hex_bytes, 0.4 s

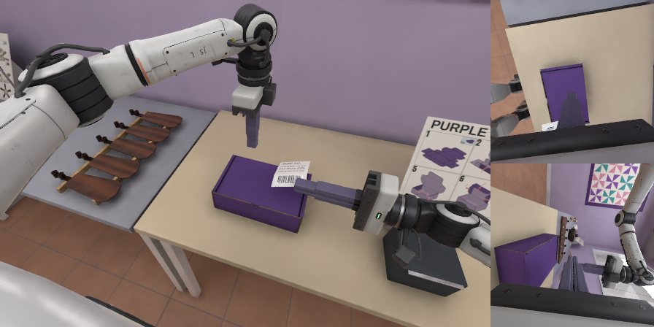R 120 387 312, -89 13 43, -12 -99 6, 0. L 18 374 445, 1 100 3, 33 -3 94, 0. Base. Camera 566, 0 71 70, 100 0 0

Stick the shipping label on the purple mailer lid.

7AA74AB4080B762824FFF7DD82D88C80A804801FFF800800800
